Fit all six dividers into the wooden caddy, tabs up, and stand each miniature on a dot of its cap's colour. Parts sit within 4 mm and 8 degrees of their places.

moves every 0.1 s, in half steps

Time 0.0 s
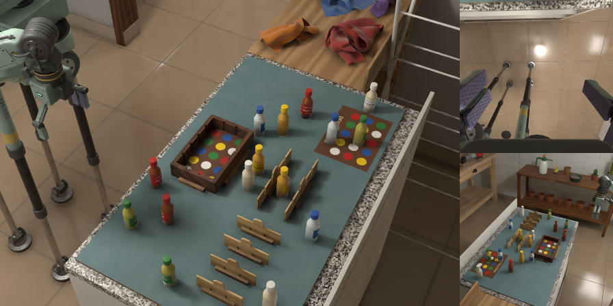C549 R398762502500600500448500415120e319741516

hold
Re503508493
Re508520482
hold
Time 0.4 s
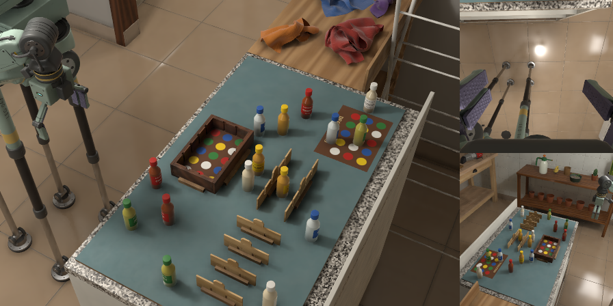C549 R398762502500600500448500415120e319743515

hold
hold
hold
B506496500
B515490501
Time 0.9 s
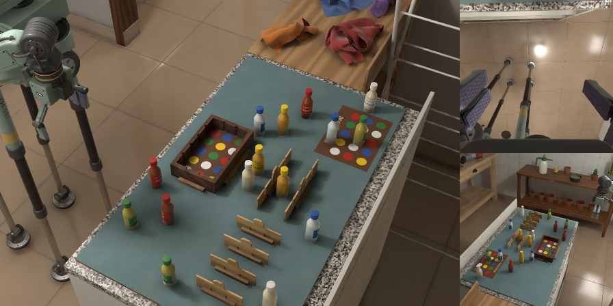C549 R398762501500600500448500415120e320744513

B527483502
B536477503
B544471504
B550468504
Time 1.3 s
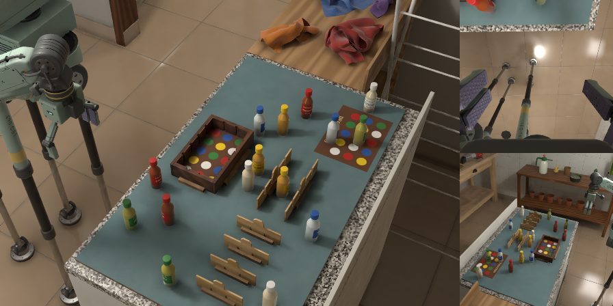C549 R408762484500600500449500414120e328744498

B553466504
B554465504
B553465505
B548468504
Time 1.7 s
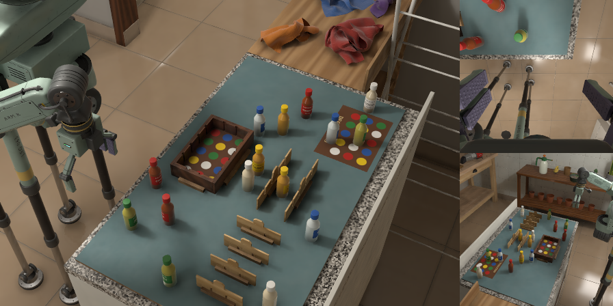C549 R422763460500600500450500413120e341744474

B543472503
B534478503
B525484502
B515491501
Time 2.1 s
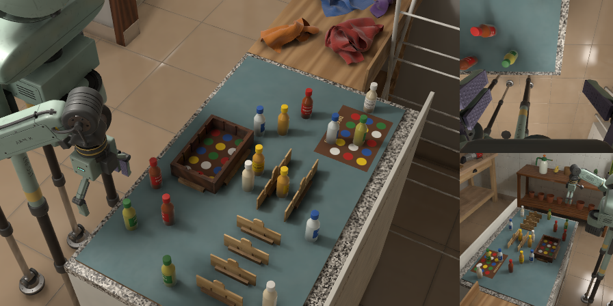C549 R430763446500600500451500413120e350744457

hold
hold
hold
hold
